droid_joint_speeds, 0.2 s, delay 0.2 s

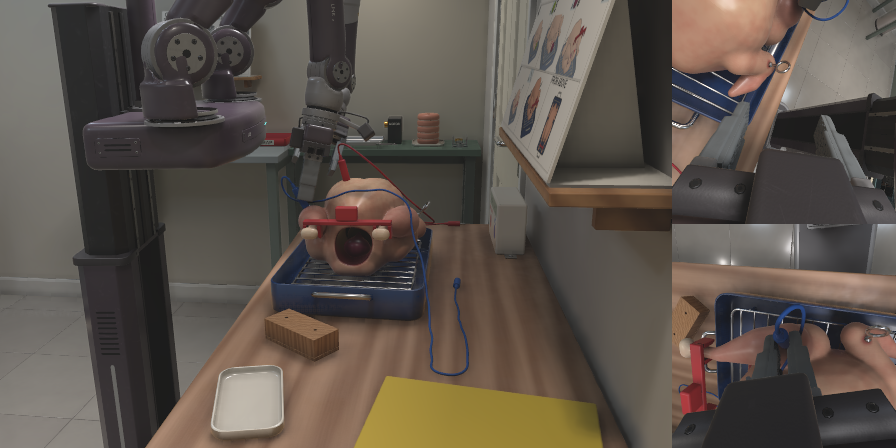R joints -28 35 4 138 -13 19 -147, 244 -104 1021, -21 -20 -96, -16 97 -16, 12. L joints 12 32 21 132 -115 -42 27, 245 92 1044, -22 -67 -71, -91 -11 39, 70. Torso joints 850. Base. Camera 362 -1220 1283, -5 96 -27, 100 5 -2

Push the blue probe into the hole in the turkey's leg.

[0.00, 0.00, 0.00, 0.00, 0.00, 0.00, 0.00, 1.00, 0.00, 0.00, 0.00, 0.00, 0.00, 0.00, 0.00, 0.25, 0.000, 0.000, 0.000, 0.00]
